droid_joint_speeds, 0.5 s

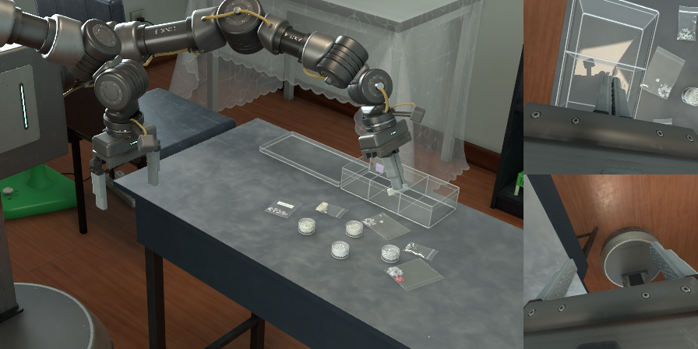R joints 139 -15 -122 90 -41 46 -157, 450 84 109, 0 0 -100, 0 -100 0, 110. L joints -66 142 35 47 -41 32 115, 729 565 45, 45 0 -89, 0 -100 -1, 2. Torso joints 456. Camera 1464 -699 857, -58 66 -49, 74 67 3

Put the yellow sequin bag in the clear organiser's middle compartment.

[0.00, 0.00, 0.00, -0.01, 0.00, 0.01, 0.00, 0.00, -0.01, 0.01, -0.19, 0.08, 0.25, 0.01, 0.19, 1.00, -0.002]
